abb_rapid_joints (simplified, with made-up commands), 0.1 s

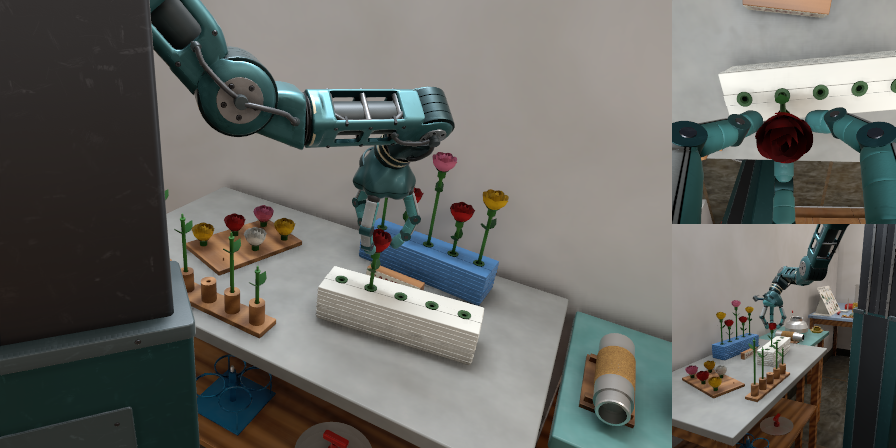R joints 95 32 59 39 -99 78, 110 -460 174, 0 -2 -100, -98 -18 0, 42, tips 0 -30 152, 26 15 152, -24 14 151. Torso joints 835. Base. Camera -537 -71 583, 80 -38 -46, -39 -92 8
MoveAbsJ [94.9,31.6,58.9,39.1,-99.4,78.0], v10, fine, tool0;
g_MoveTo 42.0;
Set_thumb [0.0,-30.1,152.1];
Set_index [26.2,15.1,152.2];
Set_middle [-23.9,13.8,151.4];
Set_torso [835.2];
Set_base [0.0,0.0,0.0];

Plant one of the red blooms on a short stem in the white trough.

MoveAbsJ [94.7,31.0,65.1,39.8,-103.5,81.7], v300, fine, tool0;
g_MoveTo 57.5;
Set_thumb [0.0,-39.1,152.1];
Set_index [34.2,20.1,152.2];
Set_middle [-32.9,18.8,152.4];
